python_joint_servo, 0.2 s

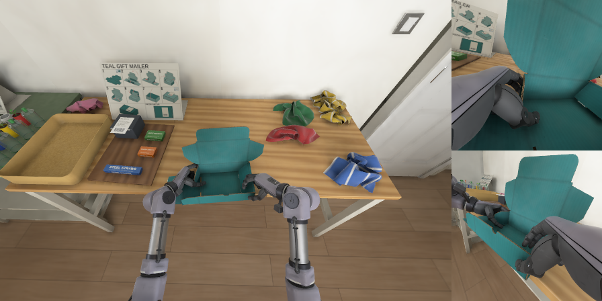R joints 14 -3 105 41 -78 -15, 543 -90 870, 1 53 -85, 86 43 28, 33, tips 18 24 124, 22 68 124, 5 75 125, -12 41 59, -27 39 54. L joints 16 -2 87 44 -48 8, 630 105 838, 23 -77 -59, -97 -14 -20, 51, tips 19 -18 124, 24 -87 125, 5 -80 125, -11 -40 64, -27 -38 57. Torso joints 582. Base. Head 0 52. Camera 236 0 1529, 62 0 -79, 0 -100 0
right.servo_j([0.237, -0.061, 1.827, 0.719, -1.356, -0.257])
right.gripper.move(0.033)
right.move_thumb(0.018, 0.024, 0.124)
right.move_index(0.022, 0.068, 0.124)
right.move_middle(0.005, 0.075, 0.125)
right.move_ring(-0.012, 0.041, 0.059)
right.move_little(-0.027, 0.039, 0.054)
left.servo_j([0.281, -0.042, 1.519, 0.760, -0.837, 0.144])
left.gripper.move(0.051)
left.move_thumb(0.019, -0.018, 0.124)
left.move_index(0.024, -0.087, 0.125)
left.move_middle(0.005, -0.080, 0.125)
left.move_ring(-0.011, -0.040, 0.064)
left.move_little(-0.027, -0.038, 0.057)
torso.move(0.582)
base.move(0.000, 0.000, 0.000)
head.move(-0.001, 0.907)

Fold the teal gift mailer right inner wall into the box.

right.servo_j([0.233, -0.060, 1.826, 0.721, -1.360, -0.265])
right.gripper.move(0.032)
right.move_thumb(0.015, 0.022, 0.124)
right.move_index(0.022, 0.071, 0.125)
right.move_middle(0.005, 0.071, 0.125)
right.move_ring(-0.011, 0.042, 0.058)
right.move_little(-0.027, 0.039, 0.053)
left.servo_j([0.272, -0.043, 1.518, 0.766, -0.836, 0.134])
left.gripper.move(0.058)
left.move_thumb(0.015, -0.009, 0.124)
left.move_middle(0.005, -0.077, 0.126)
left.move_ring(-0.011, -0.041, 0.064)
left.move_little(-0.027, -0.038, 0.058)
